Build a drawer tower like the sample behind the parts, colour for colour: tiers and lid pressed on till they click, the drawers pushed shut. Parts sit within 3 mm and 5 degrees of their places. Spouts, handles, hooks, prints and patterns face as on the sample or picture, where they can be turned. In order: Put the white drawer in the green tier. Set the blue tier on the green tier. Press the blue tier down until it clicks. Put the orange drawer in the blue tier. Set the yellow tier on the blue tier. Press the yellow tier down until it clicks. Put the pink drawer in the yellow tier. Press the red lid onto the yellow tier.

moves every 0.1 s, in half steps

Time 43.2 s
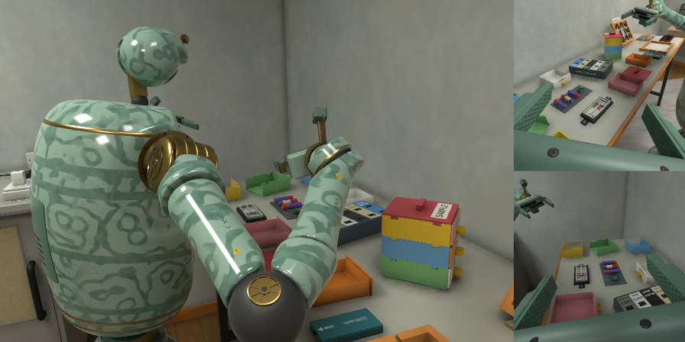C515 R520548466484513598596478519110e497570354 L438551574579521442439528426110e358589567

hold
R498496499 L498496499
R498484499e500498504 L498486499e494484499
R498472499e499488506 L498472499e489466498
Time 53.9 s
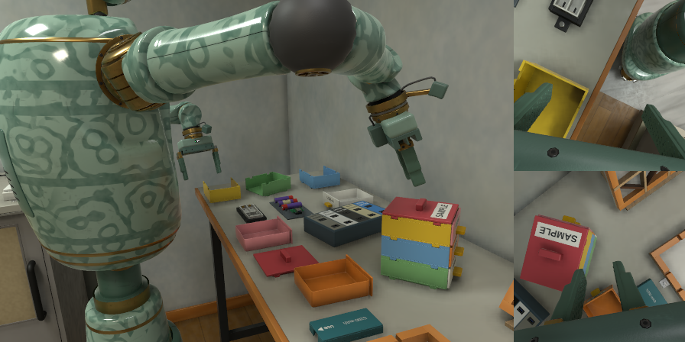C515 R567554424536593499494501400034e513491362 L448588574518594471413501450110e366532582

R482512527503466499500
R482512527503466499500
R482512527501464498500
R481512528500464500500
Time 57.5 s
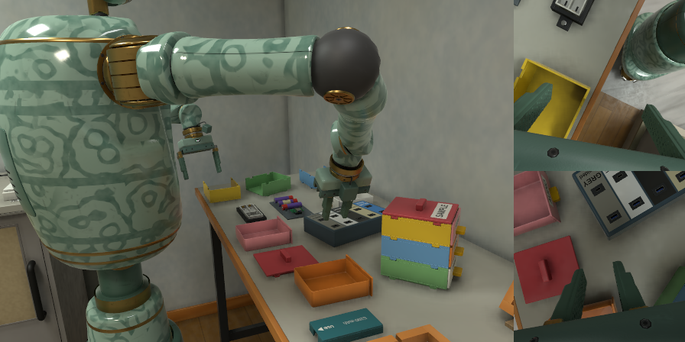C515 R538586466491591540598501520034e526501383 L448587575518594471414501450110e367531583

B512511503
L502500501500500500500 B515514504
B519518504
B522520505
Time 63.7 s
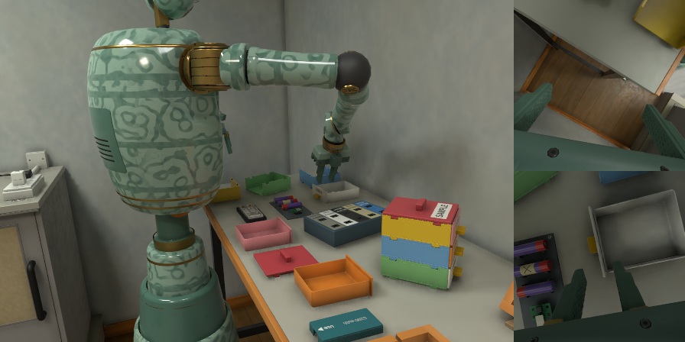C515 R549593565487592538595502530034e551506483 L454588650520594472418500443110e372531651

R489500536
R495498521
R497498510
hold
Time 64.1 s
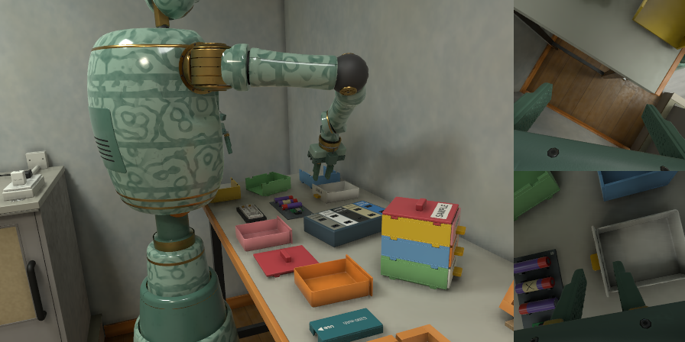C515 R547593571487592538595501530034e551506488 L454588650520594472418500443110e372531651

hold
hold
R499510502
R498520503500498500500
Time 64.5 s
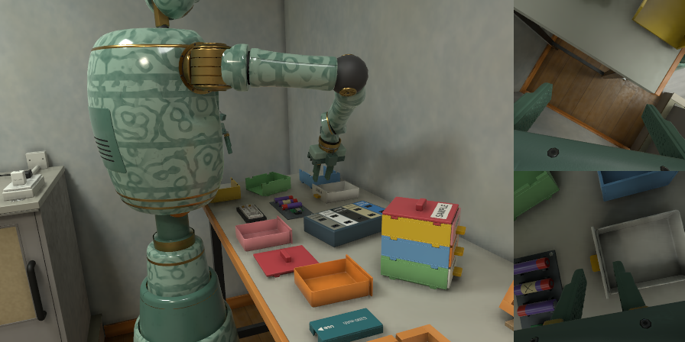C515 R547595572487591538595501530034e551507488 L454588650520594472418500443110e372531651

R498534506e499514519
R497542508500500497500
R499542509
R498538506
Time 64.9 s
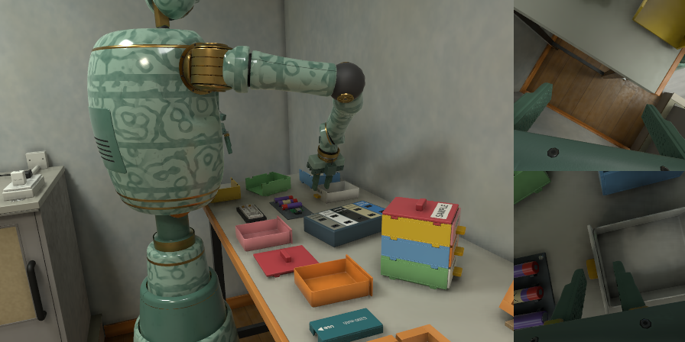C515 R547604573487592538595501531034e551511493 L454588650520594472418500443110e372531651

R498528503
R499516502
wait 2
R500500500
hold
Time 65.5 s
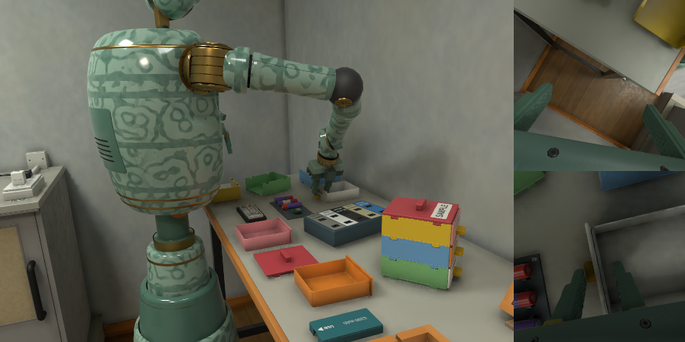C515 R547607574488592538595500530034e550514494 L454588650520594472418500443110e372531651

R500500500500500500466
R498498499
hold
hold
R500498500
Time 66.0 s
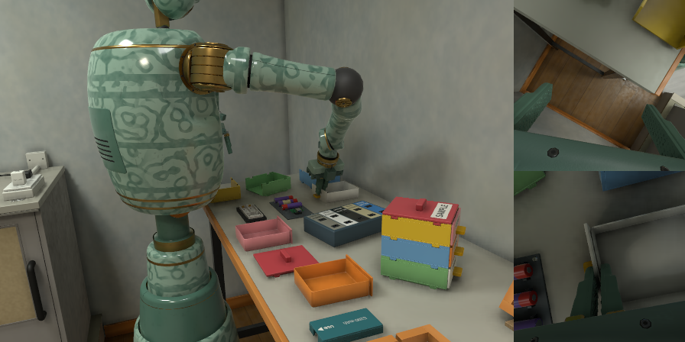C515 R546607574488592538595500531006e550514494 L454588650520594472418500443110e372531651

R500494500
R500488500
R496474502500498500500
R488462506
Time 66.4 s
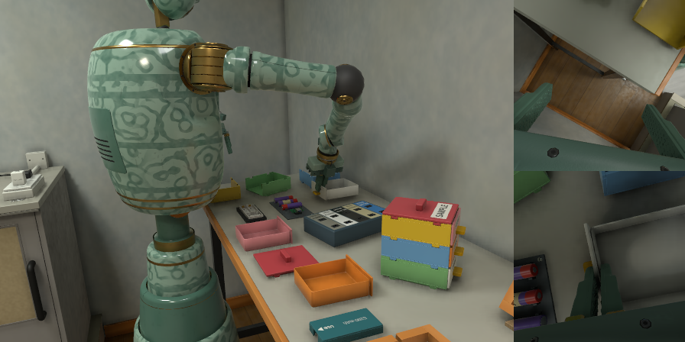C515 R546603574487592538595500531006e550512494 L454588650520594472418500443110e372531651

R476450513500496500500
R466442517500492500500
R451444527502488501500
R437454536500486503500
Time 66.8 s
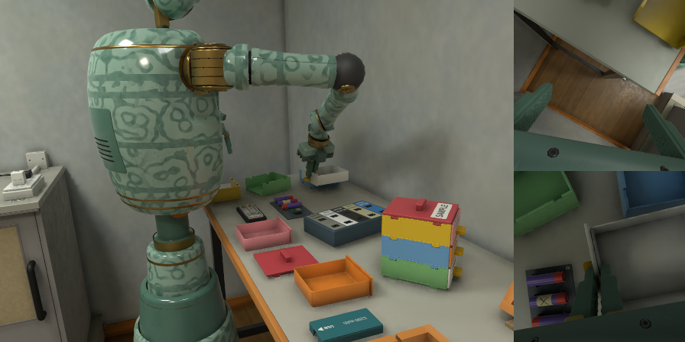C515 R537592579485592537593501537006e551506495 L454588650520594472418500443110e372531651

R427466544499484502500
R420478546500484500500
R418490547500482500500e489494564
R419496545500482500500e485498566
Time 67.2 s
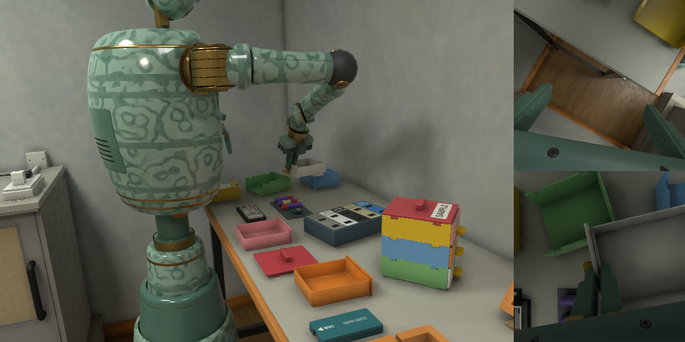C515 R520588589480592534587501549006e550504507 L454588650520594472418500443110e372532651

R428498540502486501500e484502557
R444500531502488501500e486504544
R461500521500492500500e490504532
R476498513500494500500
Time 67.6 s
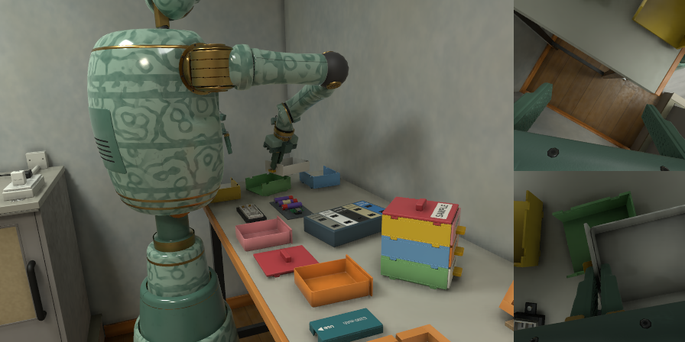C515 R509588595477592533583501555006e547504517 L454588650520594472418500443110e372532651

R489498505
hold
hold
hold
R490500500502500501500
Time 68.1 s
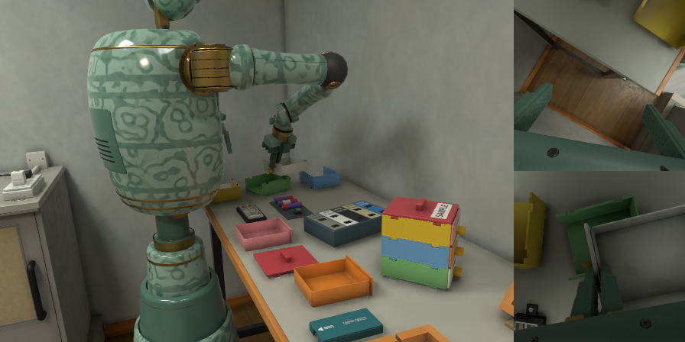C515 R508588596476592532583501556006e546504518 L454588650520594472418500443110e372532652

R477500498506500502500
R459500495509500504500
R445500495510500507500
R435502495511500508500
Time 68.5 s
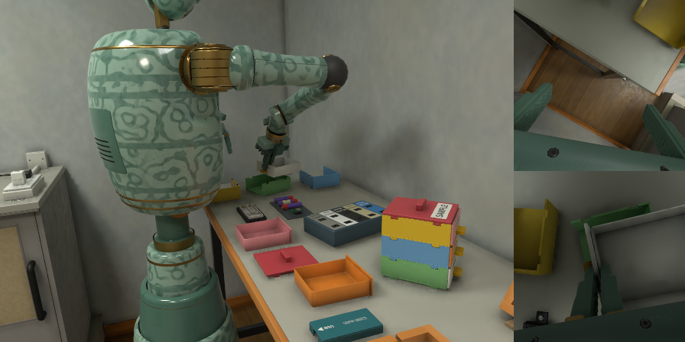C515 R500588595474589537583501556006e546507518 L454588650520594472418500443110e372532652

R432504496513500509500
R442504496511500508500
R457508494508500506500
R475508497
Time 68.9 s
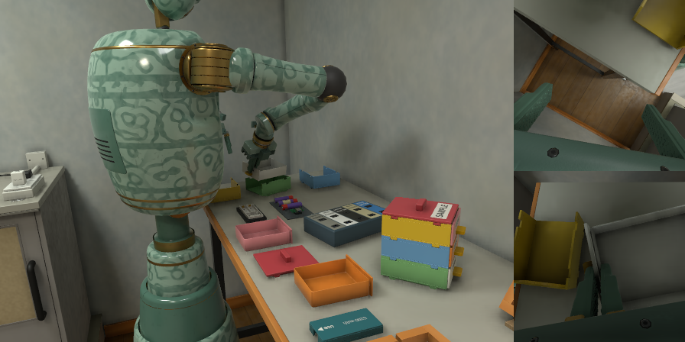C515 R488589594469584544583501556006e545514517 L454588650520594472418500443110e372532652

R488508499502498501500
R497512498
R501516498
R502516497
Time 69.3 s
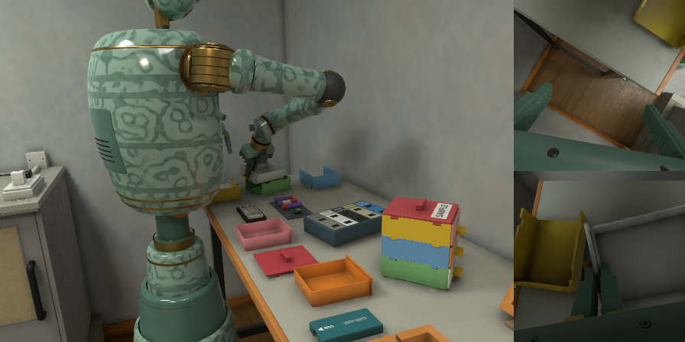C515 R487592594468584545582501557006e545516518 L454588650520594472418500443110e372532652

R503512495
R503508495500502497500
R502508497496502495500
R498514499489500492500
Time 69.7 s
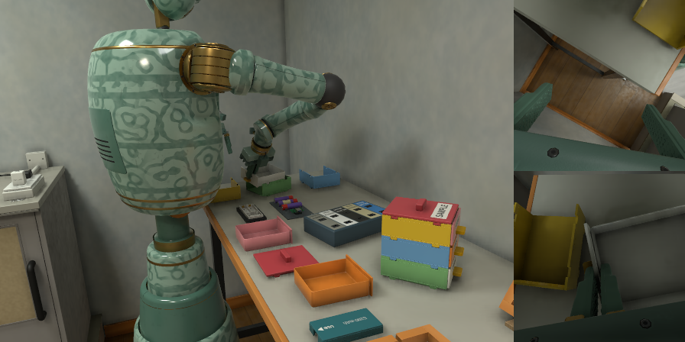C515 R487595593470585544583500556006e544518518 L454588650520594472418500443110e372532652

R497520500484500488500
R498526503484500488500e480490545
R498530503487500491500e481498538
R499530502e485508524
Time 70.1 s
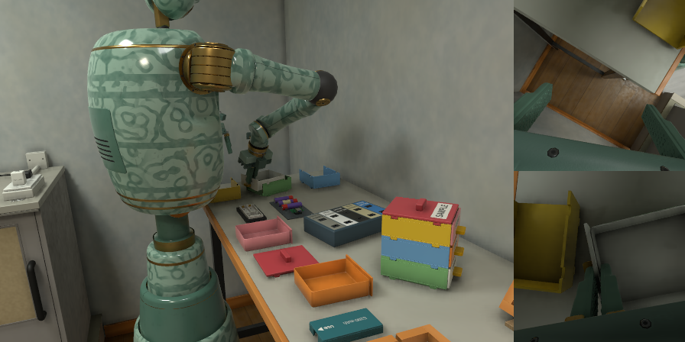C515 R487600594477591534583500556006e541516526 L454588650520594472418500443110e372531651

R502526501497500498500e490514510
R508516506e495508504
R511508508
R514504508
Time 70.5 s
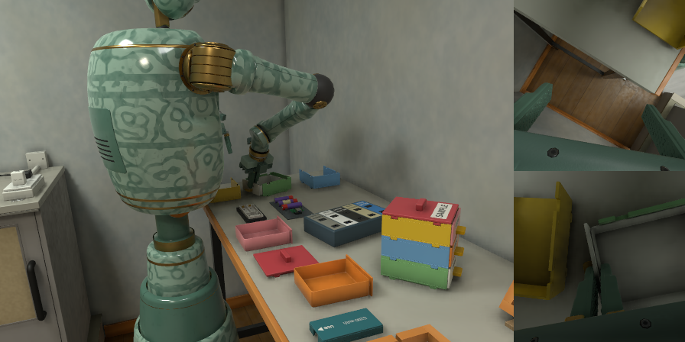C515 R488605595477592532583500556006e539518528 L454588650520594472418500443110e372531651

R514500508
R511500508
R508500506
hold
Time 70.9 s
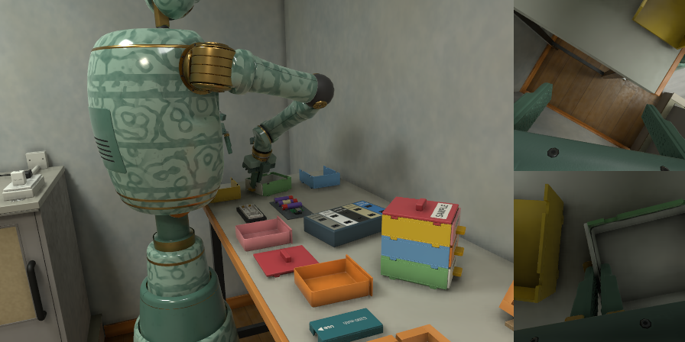C515 R491605597478592533583500556006e539518528 L454588650520594472418500443110e372531651

hold
hold
R500500500500500500528
hold
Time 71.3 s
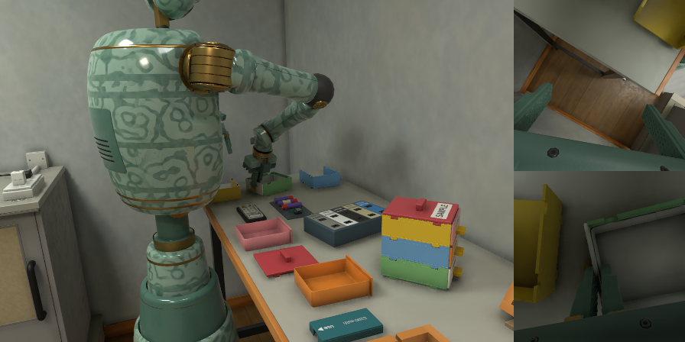C515 R491605597478592533583500556021e539518528 L454588650520594472418500443110e372531651

hold
hold
R498496499
R498488499
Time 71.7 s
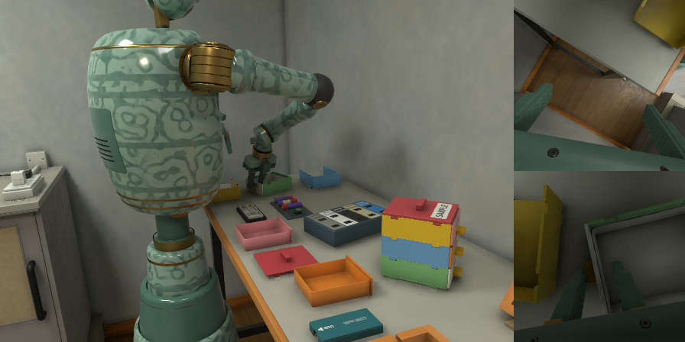C515 R491604597478592533583500556034e539518528 L454588650520594472418500443110e372531651

R501480498
R504472501500502500500
R509466501500508500500
R516462502500516500500
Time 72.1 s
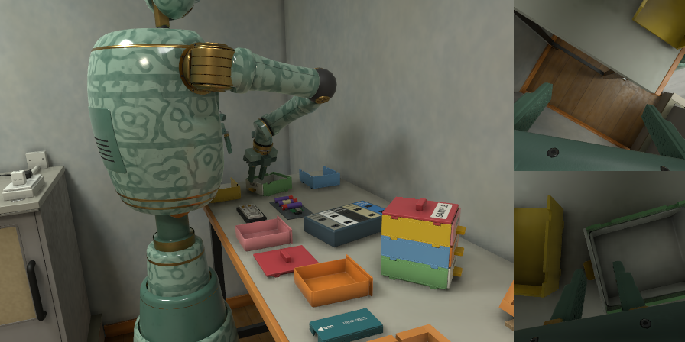C515 R492598597479592534585500553034e541514527 L454588650520594472418500443110e372531651

R525466503500522500500
R535476505500528500500
R540484506499532502503
R543490506500536500500
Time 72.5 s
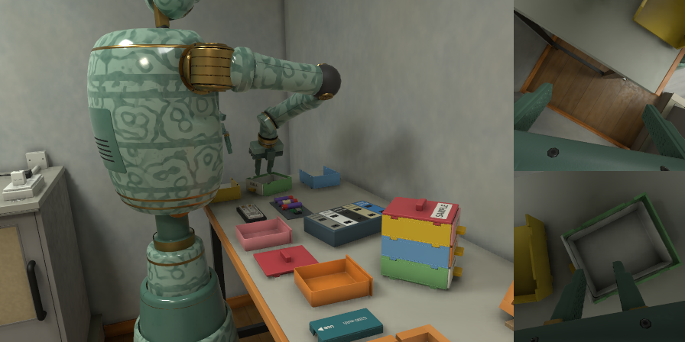C515 R500593598486592537594501533037e543512523 L454588650520594472418500443110e372531651

R543494506500536500500
R544496507500536500500
R545498505500538500500e504502491
R544498504500536500500e502498497
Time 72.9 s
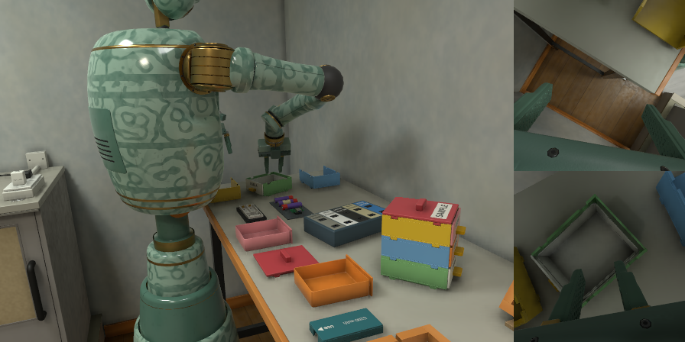C515 R510593600497592539600501505037e544513521 L454588650520594472418500443110e372532651

R544498504500536500500
R544498504500536500500
R544498504500536500500
R544498504500536500500
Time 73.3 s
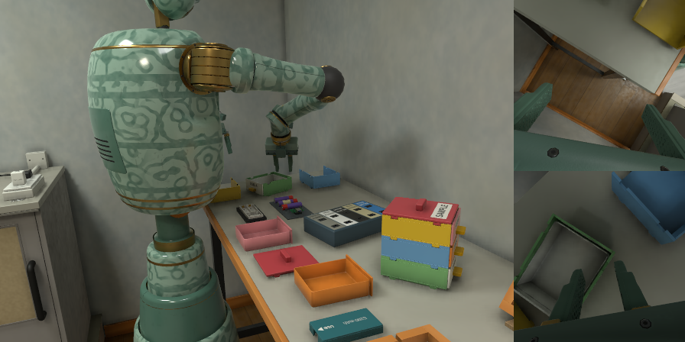C515 R520592601507592539598501478037e544513520 L454588650520594472418500443110e372532651

R544498504501538498500
R544498504501538498500
R544498504500536500500
R542498503500536500500
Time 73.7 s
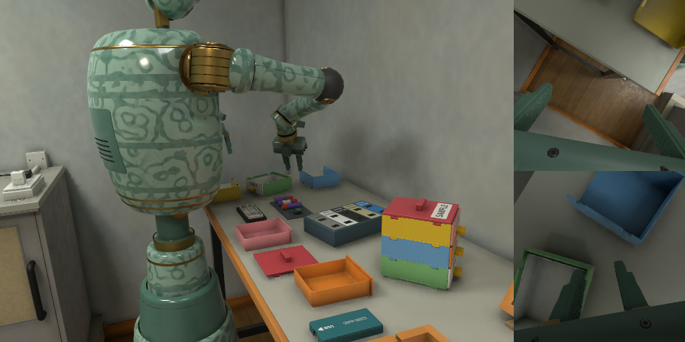C515 R529592602518592535587501451037e544514520 L454588650520594472418500443110e372532651

R542498503498536499500
R542498503498536499500
R542498503500536500500
R542498503500536500500
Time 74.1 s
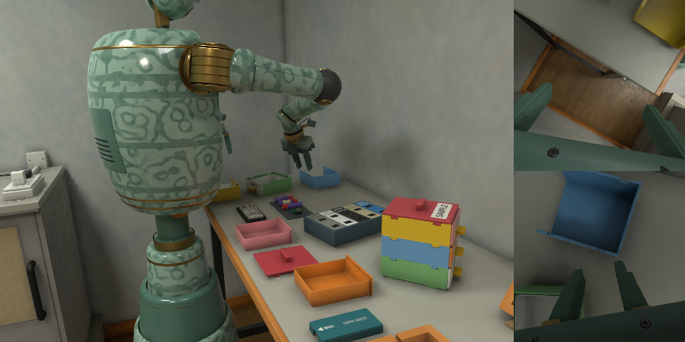C515 R539592603527592528571501429037e543515522 L454588650520594472418500443110e372532651

R542498503500536500500
R542498500500536500500
R542498500501536498500
R542498503501536498500
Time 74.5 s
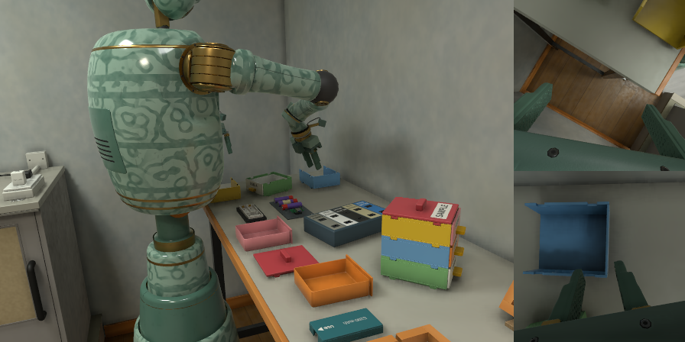C515 R548592603534592520549501413037e542516525 L454588650520594472418500443110e372532651

R538498502500532500500
R532498500500528500500
R524498500498522499500
R514498500498514499500
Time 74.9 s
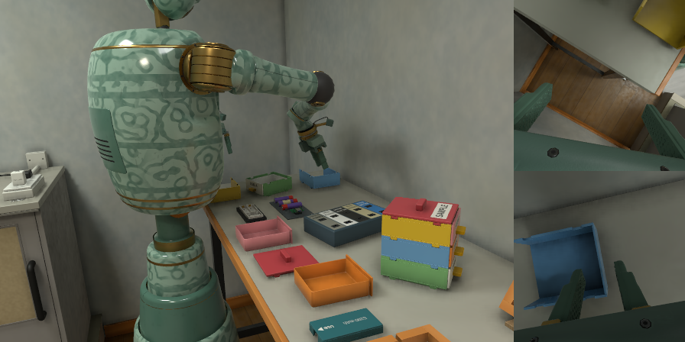C515 R555592604537592512531500405037e539516528 L454588650520594472418500443110e372532651

R507498500501508498500
hold
R501500498500500500500
hold
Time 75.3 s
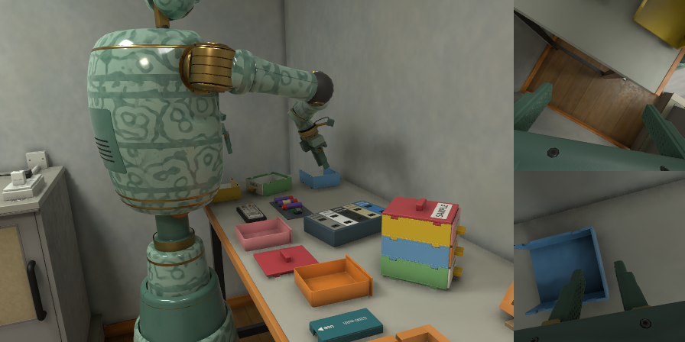C515 R555592604538592512529501404037e539516529 L454588650520594472418500443110e372532651

hold
R502508501
R504520501
R506534502500498500500
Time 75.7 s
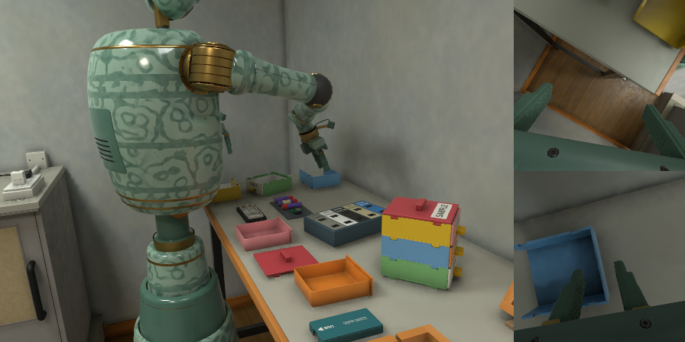C515 R556595604537592512529501404037e538518529 L454588650520594472418500443110e372532651

R508544503
R508544503
R506536502
R504526501
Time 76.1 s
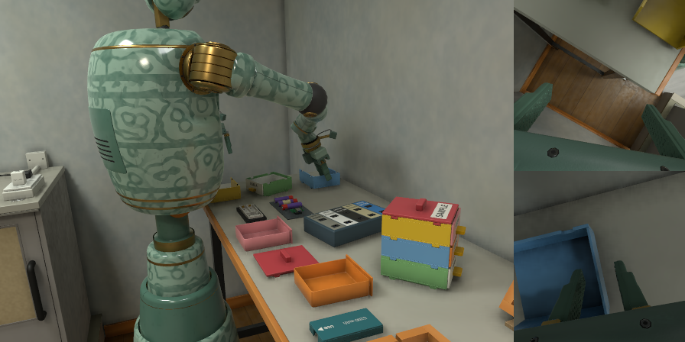C515 R558604605537592512530500404037e535524531 L454588650520594472418500443110e372532651

R502516501
hold
R500500500
hold
hold
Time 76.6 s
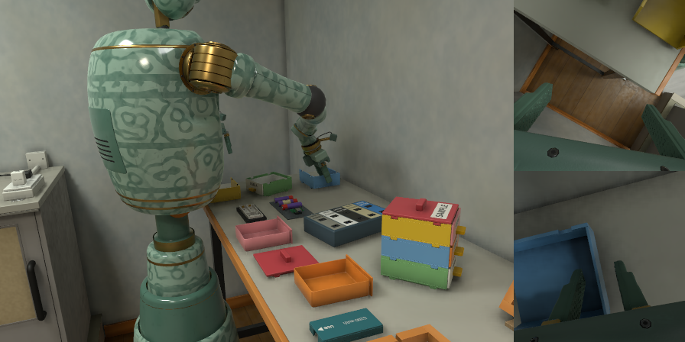C515 R558605605537592512530501404037e534525532 L454588650520594472418500443110e372532651

R501498498500500500463
hold
hold
hold
hold
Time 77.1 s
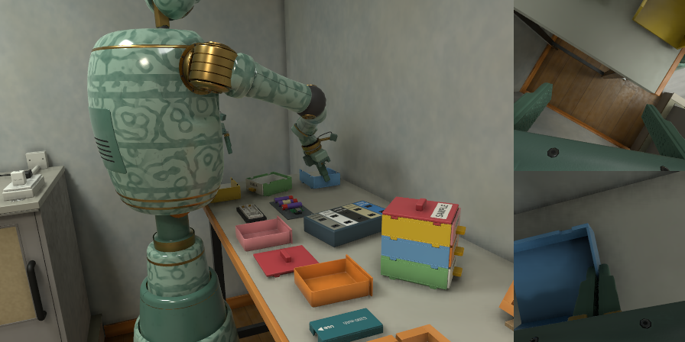C515 R558605605537592512530500404002e534525532 L454588650520594472418500443110e372532651

R500494500
R497486500500498500500
R496476499500496500500
R494468498500492500500
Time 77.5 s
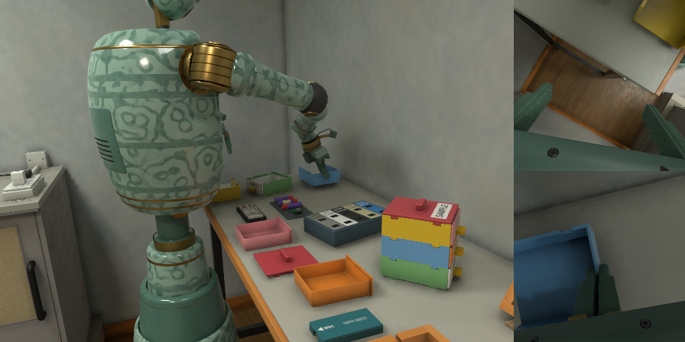C515 R557602605537592513532500405002e535524531 L454588650520594472418500443110e372532651

R489460502500484500500
R483454503500478500500
R479454502500472500500
R476458503500468500500
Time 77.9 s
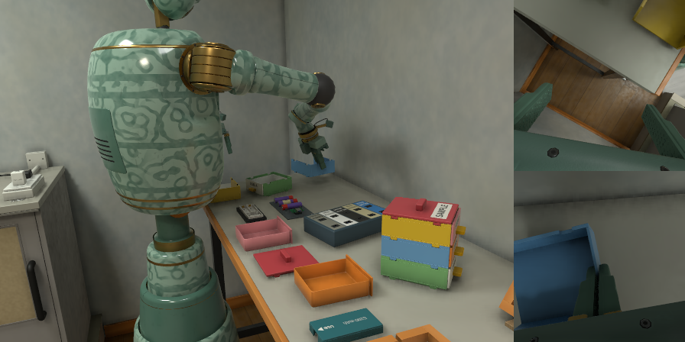C515 R554592605535592519549500413002e540517527 L454588650520594472418500443110e372532651

R473464503502466501500
R474470501502464501500
R474478501500464500500
R473488503500464500500e508484489
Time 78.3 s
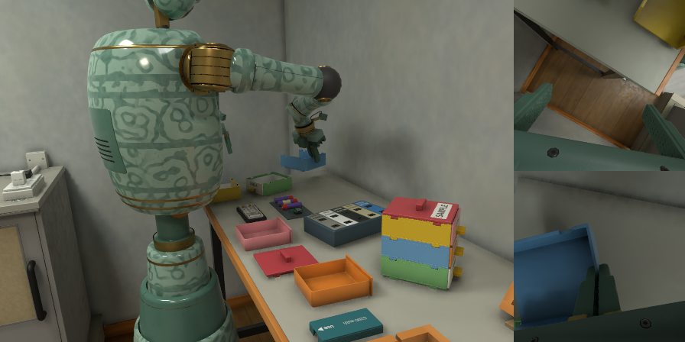C515 R548586606528592528570500429002e543513523 L454588650520594472418500443110e372532651

R473494503500464500500
R473496503500464500500
R473498500500466500500
R473500500499466502500
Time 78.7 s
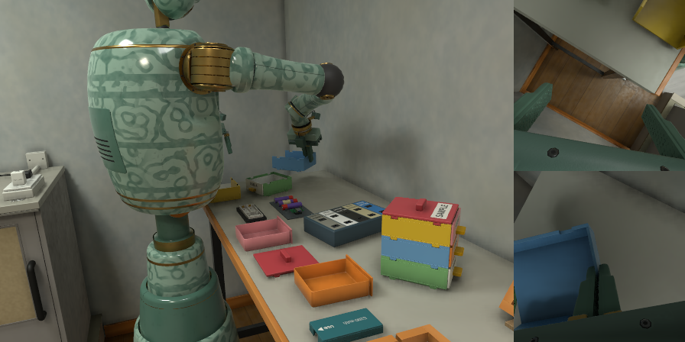C515 R542586606520592534587500450002e544511521 L454588650520594472418500443110e372531651

R474500501502464501500
R472498502502464501500
R472498502500466500500
R473498500500466500500
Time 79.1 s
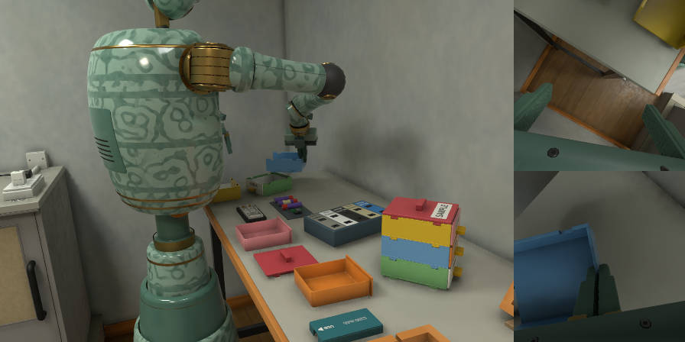C515 R536586607509592538597500475002e545511519 L454588650520594472418500443110e372531651

R473498500500464500500
R473498500500464500500
R473500500500464500500
R471500499502464501500
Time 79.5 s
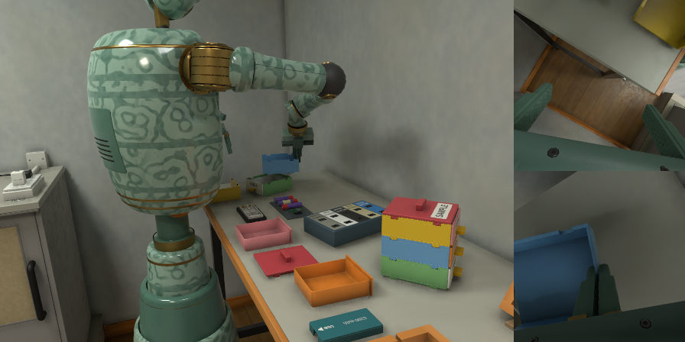C515 R530586607499592539600500503002e545511519 L454588650520594472418500443110e372531651

R471498499502466501500
R474498499500466500500
R474498499500464500500
R472498498500464500500
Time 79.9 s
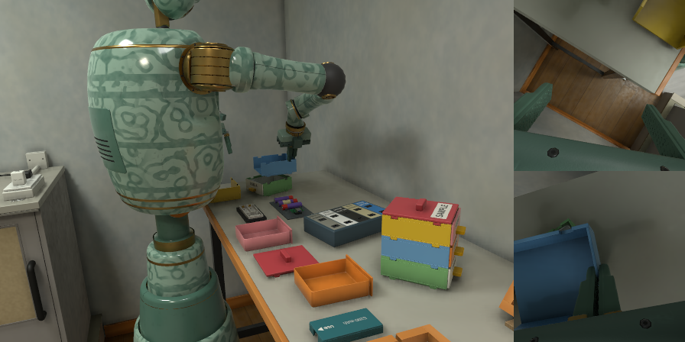C515 R524586607488592538596500529002e545511519 L454588650520594472418500443110e372531651

R471498499500466500500
R474500499500466500500
R477500498499470502500
R481498499499476502500
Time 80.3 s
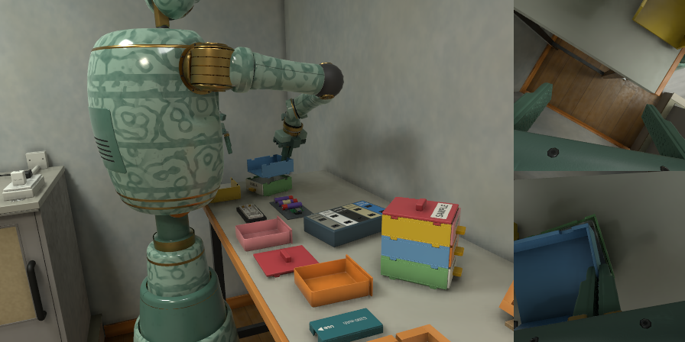C515 R519586607479592534586501551002e544511521 L454588650520594472418500443110e372531651

R487498498500484500500
R491498499500490500500
hold
hold
hold
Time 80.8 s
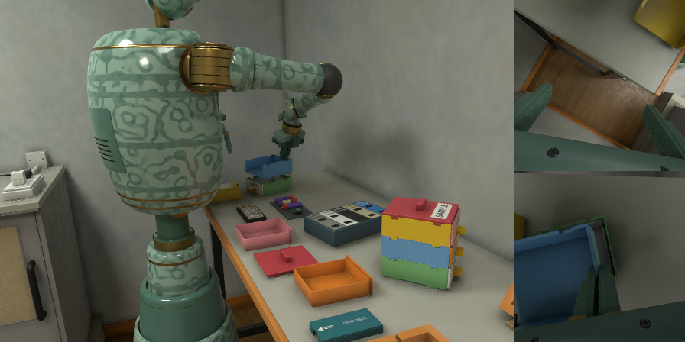C515 R517586607477592532582501557002e544511522 L454588650520594472418500443110e372531651

R500502507
R500506517
R498510530
R498514538503500500500
